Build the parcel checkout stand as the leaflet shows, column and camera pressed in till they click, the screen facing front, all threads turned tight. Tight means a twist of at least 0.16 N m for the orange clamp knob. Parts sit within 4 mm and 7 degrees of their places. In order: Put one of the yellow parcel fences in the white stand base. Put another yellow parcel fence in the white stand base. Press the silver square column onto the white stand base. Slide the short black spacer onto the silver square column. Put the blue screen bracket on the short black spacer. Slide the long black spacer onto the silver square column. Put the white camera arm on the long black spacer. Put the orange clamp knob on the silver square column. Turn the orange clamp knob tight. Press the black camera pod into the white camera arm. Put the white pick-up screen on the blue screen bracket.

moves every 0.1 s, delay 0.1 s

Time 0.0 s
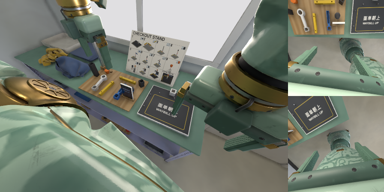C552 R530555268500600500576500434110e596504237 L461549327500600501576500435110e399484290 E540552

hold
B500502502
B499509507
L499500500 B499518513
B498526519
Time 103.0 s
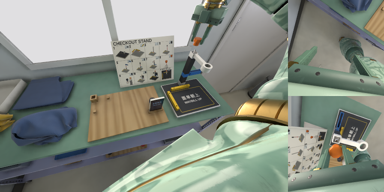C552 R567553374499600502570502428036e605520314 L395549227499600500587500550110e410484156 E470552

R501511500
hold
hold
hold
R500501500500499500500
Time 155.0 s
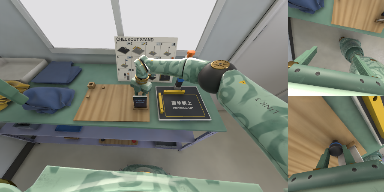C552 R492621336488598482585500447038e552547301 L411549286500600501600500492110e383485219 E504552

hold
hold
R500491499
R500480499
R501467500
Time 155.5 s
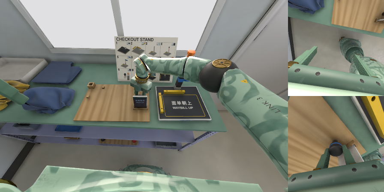C552 R492619336488598482585500447038e552546301 L411549286500600501600500492110e383485219 E504552

R500458499
R500452499
R502450499500501500500
R505449499500503499500
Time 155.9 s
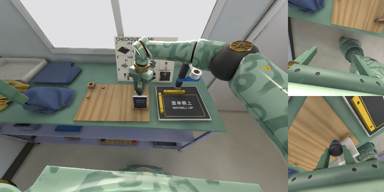C552 R492600336488598483585501447038e555536302 L411549286500600501600500492110e383485219 E504552

R509450499500506499500
R515453499500511499500
R521457499500514498500
R524464499500516498500
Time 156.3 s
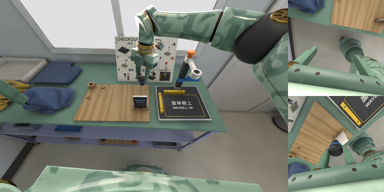C552 R498578336488598485577500436038e561522300 L411549286500600501600500492110e383485219 E504552

R525471499501517498500
R526477499501517498500
R526481499500518499500
R526485499500518499500
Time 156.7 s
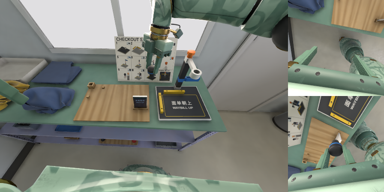C552 R509566335487599490558499418038e572513297 L411549286500600501600500492110e383485219 E504552

R526487499501517499500
R525489499501517499500
R525490499501518500500
R526491499500518500500
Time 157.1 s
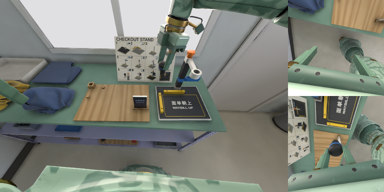C552 R520561335486599495533500406038e583510293 L411549286500600501600500492110e383485219 E504552

R526492499500517500500
R526492499500517500500
R526491499501518500500
R526491499501518501500
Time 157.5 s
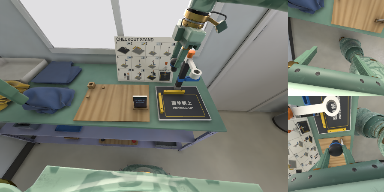C552 R532557335485599500506501400038e594509287 L411549286500600501600500492110e383485219 E504552

R526491499500517501500
R526491499500517501500
R525492499500518501500
R525491499500518502500
